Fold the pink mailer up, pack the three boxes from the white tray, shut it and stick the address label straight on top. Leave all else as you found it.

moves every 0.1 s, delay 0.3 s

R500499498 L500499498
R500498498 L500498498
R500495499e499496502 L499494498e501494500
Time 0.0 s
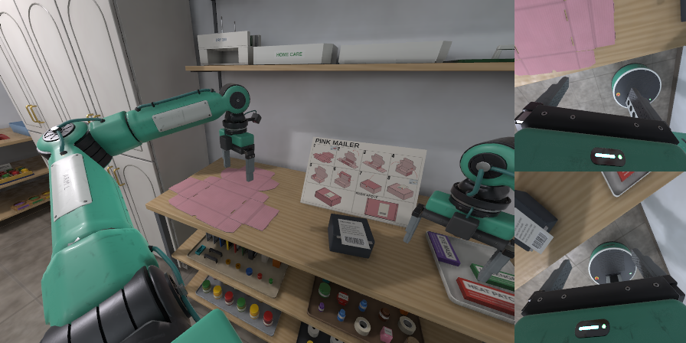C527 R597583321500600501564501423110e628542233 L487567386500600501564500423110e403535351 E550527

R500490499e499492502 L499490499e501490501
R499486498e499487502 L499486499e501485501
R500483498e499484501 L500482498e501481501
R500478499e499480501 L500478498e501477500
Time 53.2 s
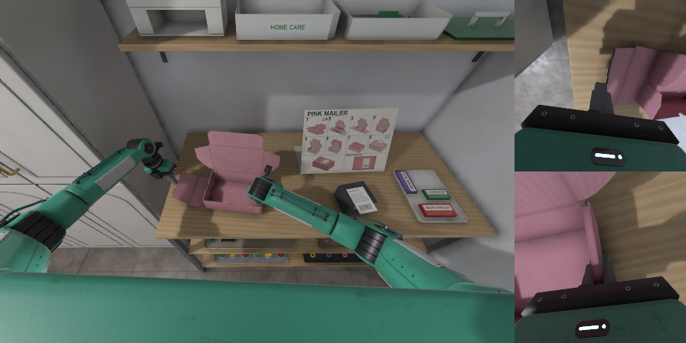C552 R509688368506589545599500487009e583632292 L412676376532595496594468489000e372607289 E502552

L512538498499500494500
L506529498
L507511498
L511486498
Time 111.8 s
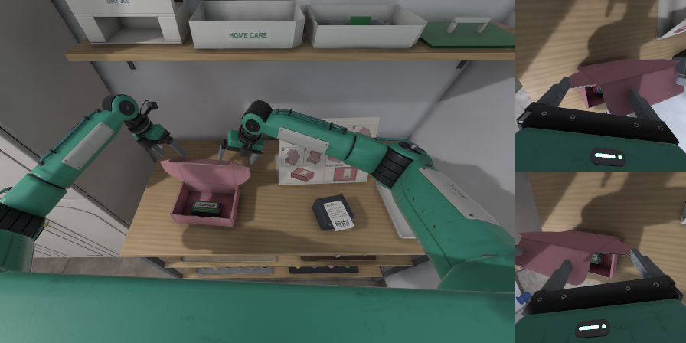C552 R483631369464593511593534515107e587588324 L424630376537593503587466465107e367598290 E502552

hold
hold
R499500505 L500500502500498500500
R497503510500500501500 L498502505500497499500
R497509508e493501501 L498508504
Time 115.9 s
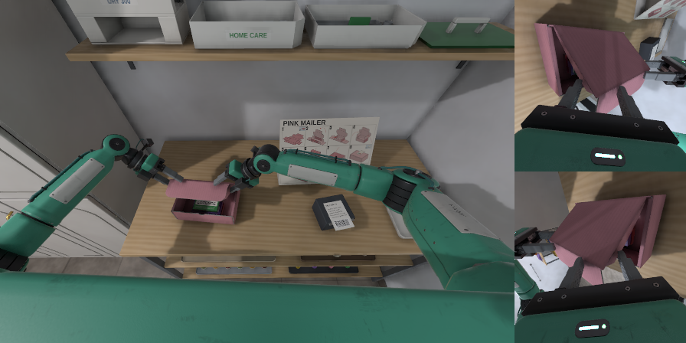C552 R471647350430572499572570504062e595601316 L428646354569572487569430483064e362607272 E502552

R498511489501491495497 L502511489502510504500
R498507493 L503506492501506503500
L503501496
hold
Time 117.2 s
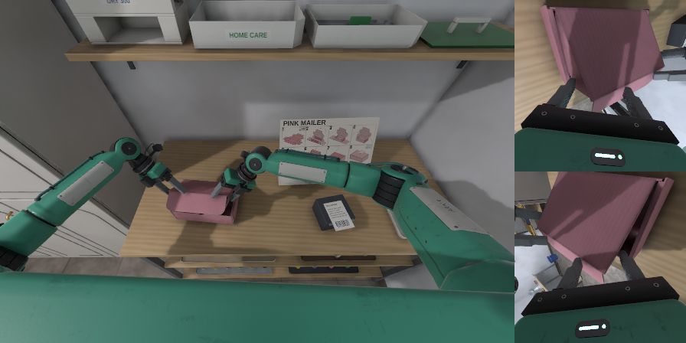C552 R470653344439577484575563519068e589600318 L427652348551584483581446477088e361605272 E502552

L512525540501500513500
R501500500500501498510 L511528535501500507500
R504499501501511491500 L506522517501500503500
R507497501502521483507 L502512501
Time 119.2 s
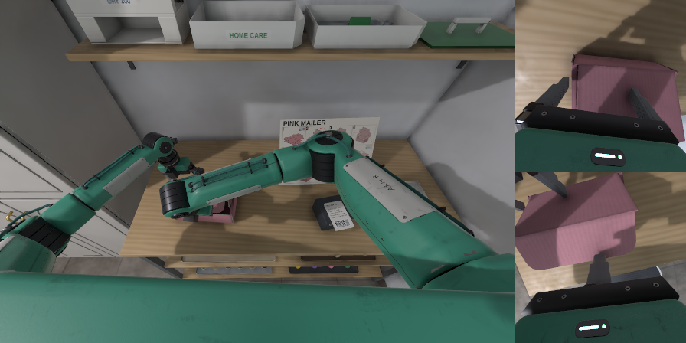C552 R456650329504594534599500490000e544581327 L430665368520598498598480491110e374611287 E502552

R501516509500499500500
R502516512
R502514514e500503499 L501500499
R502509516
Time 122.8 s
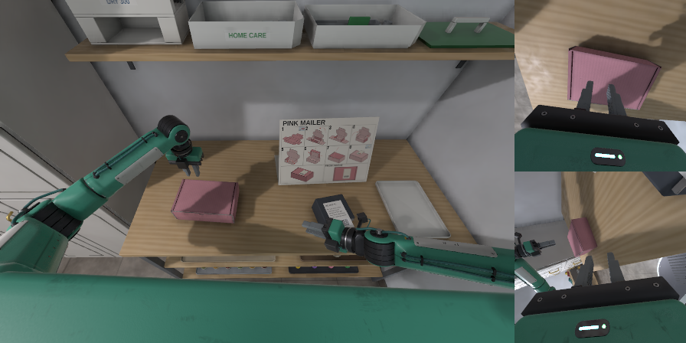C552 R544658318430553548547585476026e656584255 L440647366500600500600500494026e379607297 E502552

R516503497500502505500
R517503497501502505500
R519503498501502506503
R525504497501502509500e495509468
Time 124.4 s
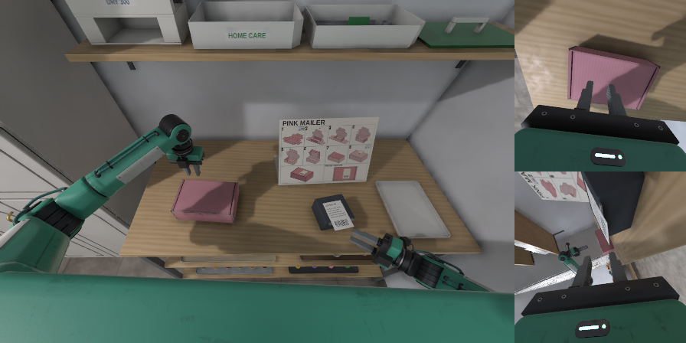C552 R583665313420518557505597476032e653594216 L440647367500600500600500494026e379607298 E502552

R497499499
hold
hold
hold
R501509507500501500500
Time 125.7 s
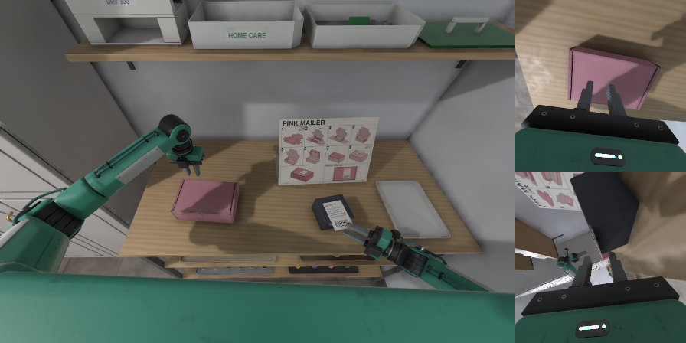C552 R583671323420518558504597476032e649603221 L440647366500600500600500494026e379607297 E502552

R500499499500500500468
hold
hold
R499500499
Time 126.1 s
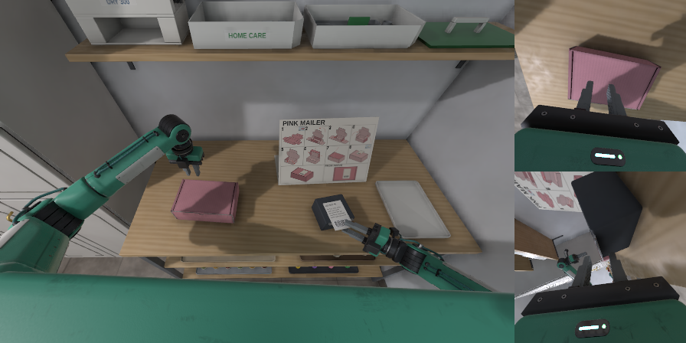C552 R582671324421518558504597476029e649604223 L440647366500600500600500494026e379607297 E502552

hold
hold
R499488499e504493498
R498473499
R493462500
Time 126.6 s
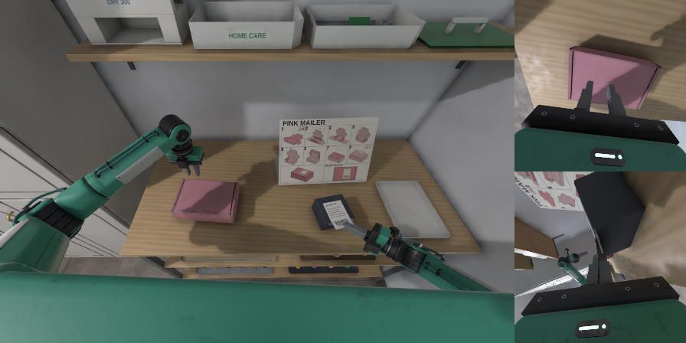C552 R582671325420517558504597477000e649603223 L440647367500600500600500494026e379607298 E502552

R484463501500501500500
R464473505500502500500
R446485509500503500500
R435493512500504500500
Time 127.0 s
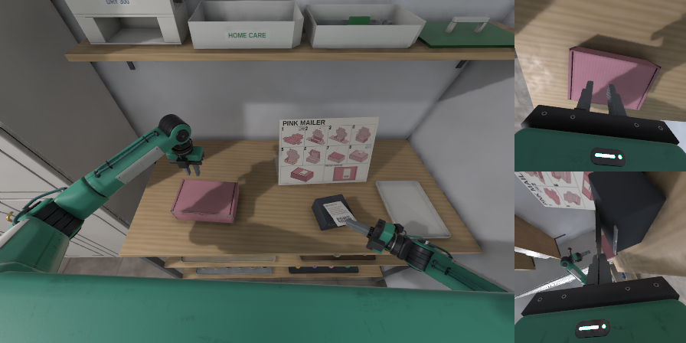C552 R581661325421518558505597476000e652597222 L440647366500600500600500494026e378607297 E502552

R432497512500504500500
R432499512500504500500
R432499512501504500500
R432499512501504500500
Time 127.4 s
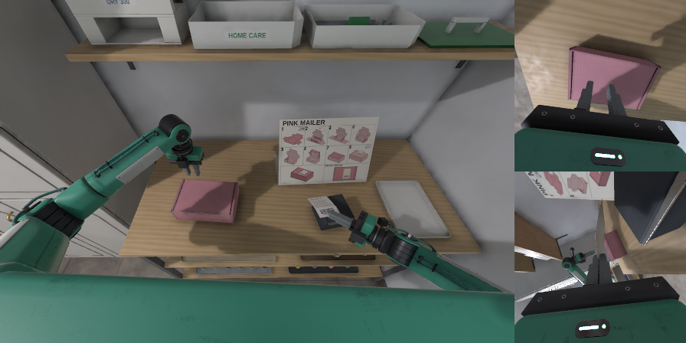C552 R561654329423518561504597476000e649603225 L440647367500600500600500494026e379607298 E502552

R432499511500504500500
R432499511500504499500e454540526
R432499512500504499500
R433499512500504500500
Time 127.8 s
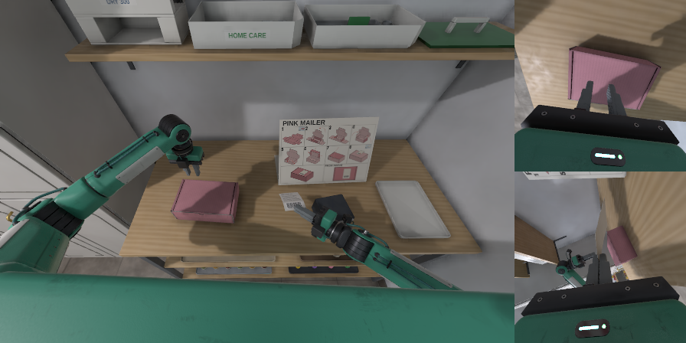C552 R532654335427517566502597476000e636622233 L440647366500600500600500494026e379607297 E502552

R434500511499504500500
R437500511500504500500e438527517
R440500510500503500500
R443501510500503500500
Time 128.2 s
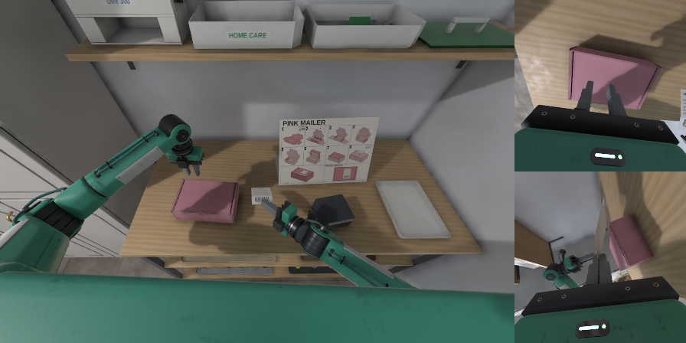C552 R503654340431518570501597476000e613639243 L440647366500600500600500494026e379607297 E502552

R445502509500503500500 L502500499
R447502508500503500500e438509503 L505505499
R450503507500503500500e441504502 L509510499500501500500
R461509504500503500500e450502496 L512513500
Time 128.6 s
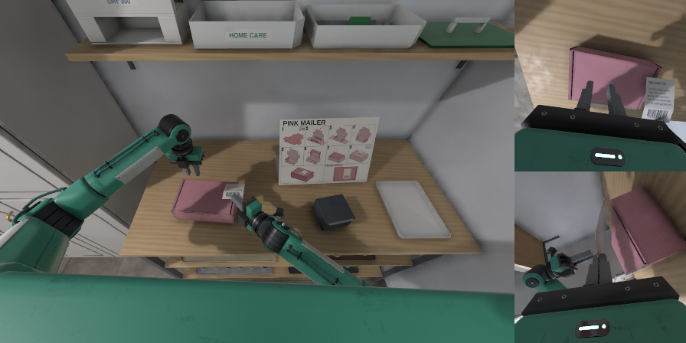C552 R477655345435518574499597476000e587649248 L440647366500600500600500494026e379607297 E502552

R474515499e462500488 L513513500
R488519493e477500484 L513513499
R497519490e487500484 L512513499
R501518490e491501484 L512514499500501500500
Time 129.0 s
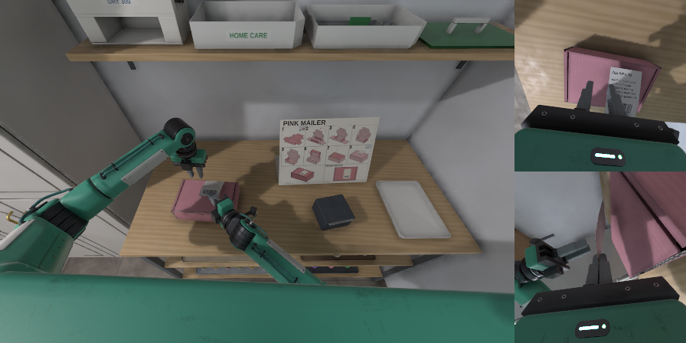C552 R456657349438518577498597476000e562652247 L443651367500600500600500493026e382609298 E502552

R501515491e492500486 L511512500
R501509494e495500492 L507507500
Re498500498
hold
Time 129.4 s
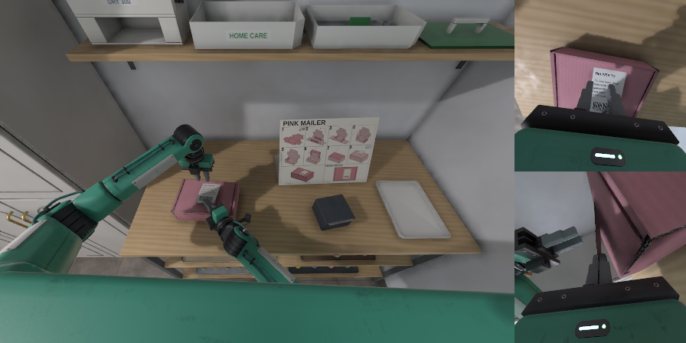C552 R452665346439518577498597476000e554652240 L448658367500600500600500493026e385612299 E502552

hold
hold
hold
R503499500 L502499499
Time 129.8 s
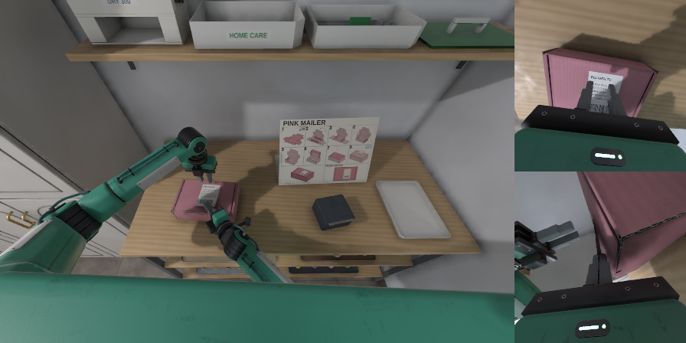C552 R452668344439518577498597476000e553652237 L449660367500600500600500492026e387613299 E502552

hold
R502498499
hold
hold
R498499500500501500500
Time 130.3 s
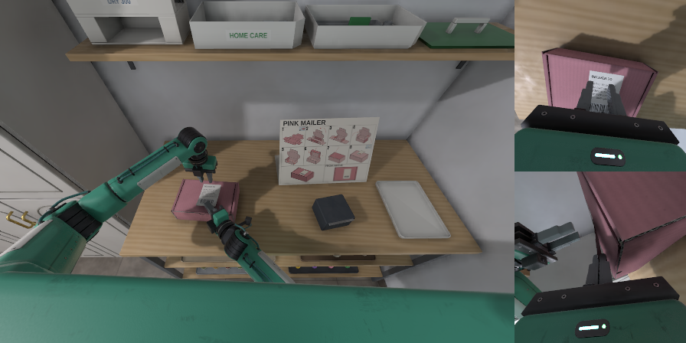C552 R453668345439518577498597476000e553652237 L450660367500600500600500492026e387613299 E502552

R495499500 L501501499
R493499500 L501511498
R494499501 L501522498
R497499500 L501524499
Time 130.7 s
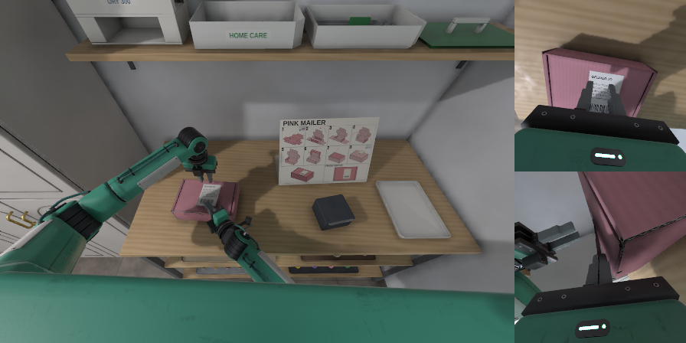C552 R452668345439518577498597476000e552652237 L450660367500600500600500492026e387613299 E502552

L501520499
R501499499 L502513499
R501499499500501500511 L501507499
R501497499 L501503499
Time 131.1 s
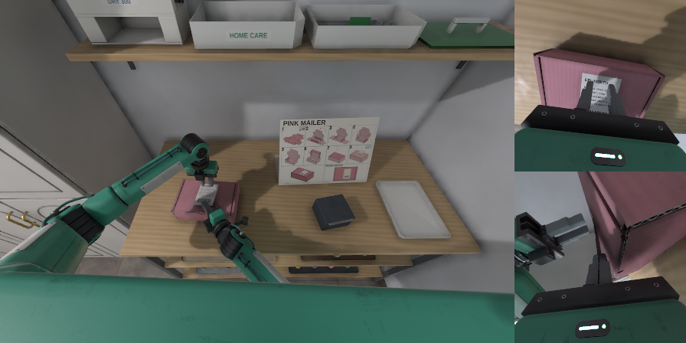C552 R450668345439518577498597476000e549651237 L450668367500600500600500493026e388615298 E502552

R502495497 L501503499
R507495491
R513498482e518503489
R520502470498499500500e528503481
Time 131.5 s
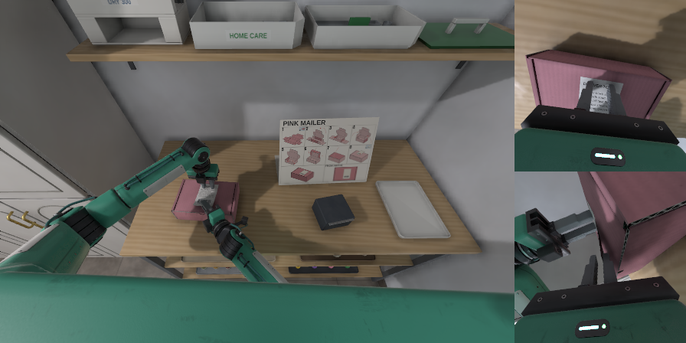C552 R450668346440518578498597476011e549651237 L450671367500600500600500492026e389616297 E502552

R523507463497498501496e530502474
R517516475498499501500e516500478
R509522494e499499488
R504518505e493499497 L501503496
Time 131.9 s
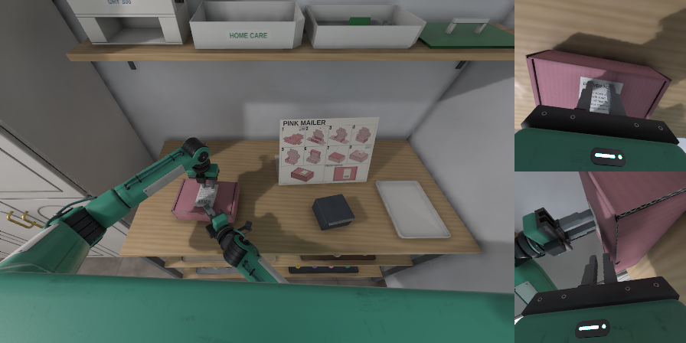C552 R455667338440519577498597474011e556652232 L450671367500600500600500492026e389616297 E502552

R503510505e496500501 L500503492
R503503502e500500502 L500504485
Re501500502 L500504478
L499504473
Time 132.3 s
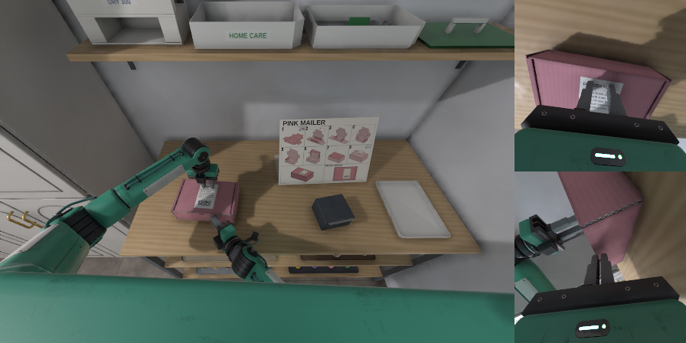C552 R459674333439520576498596473004e558652226 L450671367500600501600500492026e388616297 E502552

L499504472
L499504473
L499504473
L499504473
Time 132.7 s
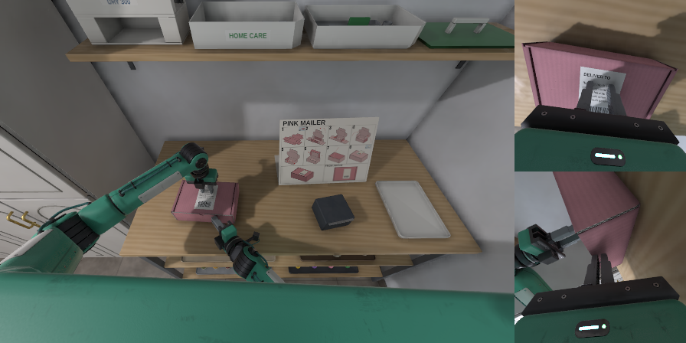C552 R460675333439520576498596473004e558652225 L449671361500600502600500493026e385617293 E502552

L499503475
L499503479
L500503483e494498495
L500503489
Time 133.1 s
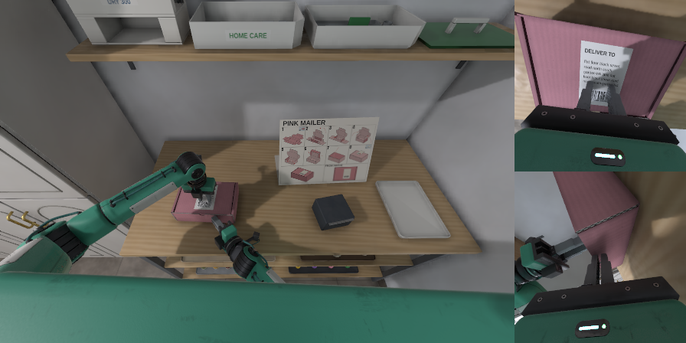C552 R460676333439520576498596473004e558652225 L448671351500600502600500492026e380618287 E502552

hold
hold
hold
R507496494500500500504 L499490496
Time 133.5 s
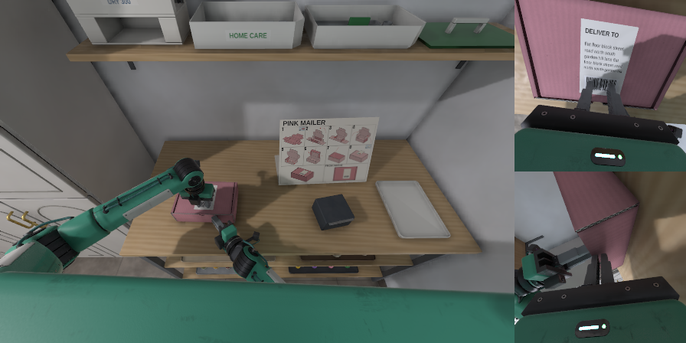C552 R460675333439520576498596473004e559652226 L448672346500600502600500492026e377617285 E502552

R514491487500500500509 L495477496499500500504
R520486483 L484468498
R522483484500500500509 L472468496500500500507
R523480486 L463470495
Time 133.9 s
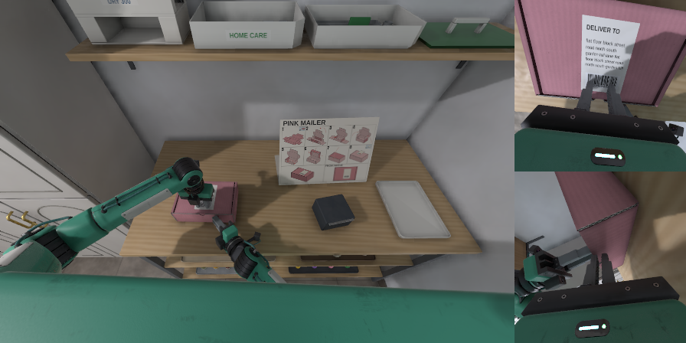C552 R462674332439521576498596473013e560652225 L448669344500600500600500492026e377617284 E502552

R524479486500500500509 L459472496499500500504
R525478487 L459473496
R526477487500500501509 L460473496500500500503
R526477487 L460473495
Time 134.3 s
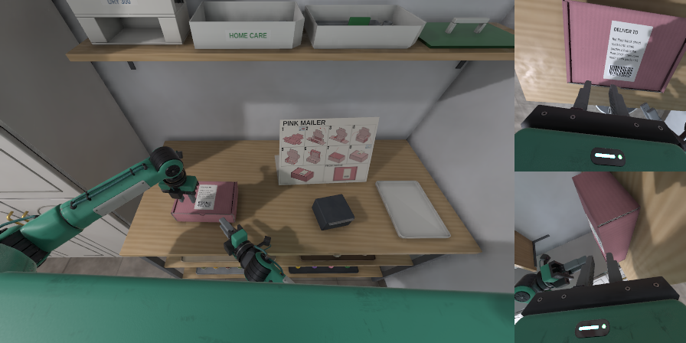C552 R471667326439521576498596472031e572651222 L435656343500600501600500492037e368609281 E502552

R524478488 L462474495
R515486493 L477484497
L493494499
R501500500
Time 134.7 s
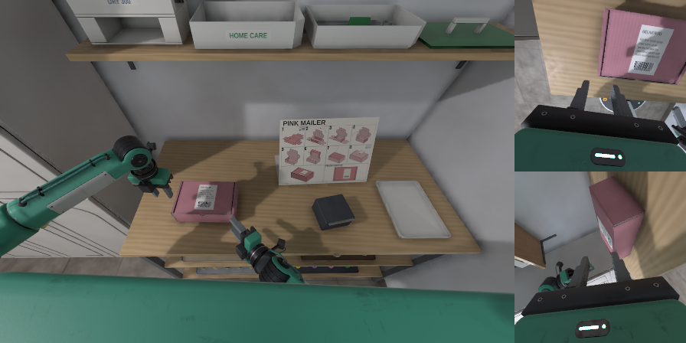C552 R481658320439521576498596472040e586649219 L417645342500600500600500492040e356596273 E502552

hold
hold
R501499498 L501499498
R501499498
